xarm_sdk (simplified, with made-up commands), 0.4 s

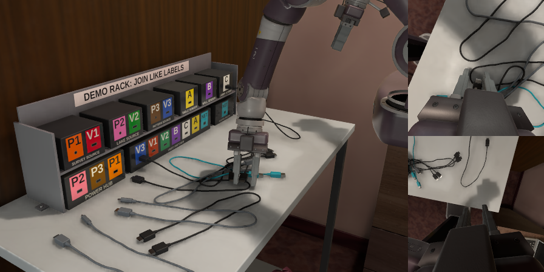R 333 -300 293, 27 11 -96, 34 -94 -1, 29. L 404 179 19, -9 28 -96, 95 32 0, 33. Base. Camera 38 977 490, 48 -79 -38, -85 -52 1
right.set_servo_cartesian([332.9, -299.6, 293.0, -179.5, -16.7, 20.0])
right.set_gripper_position(264)
left.set_servo_cartesian([403.7, 178.6, 18.7, 179.9, -16.9, 108.4])
left.set_gripper_position(298)
base.move(0.0, 0.0, 0.0)

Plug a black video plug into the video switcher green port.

right.set_servo_cartesian([333.2, -299.7, 292.9, -179.5, -16.7, 20.0])
left.set_servo_cartesian([411.3, 161.0, 17.8, 180.0, -16.7, 108.4])
